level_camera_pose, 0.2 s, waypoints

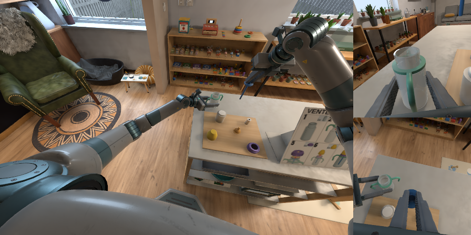R 366 339 513, 4 87 50, 100 0 -9, 14. L 261 569 603, 87 34 35, 38 0 -93, 59. Base. Camera 622, 0 78 63, 100 0 0
R592585378504587550600500491014 L565642401587534535538500407059 B500500500

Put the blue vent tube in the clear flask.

R577584389499586551600500500000 L565642401587535535538500407049
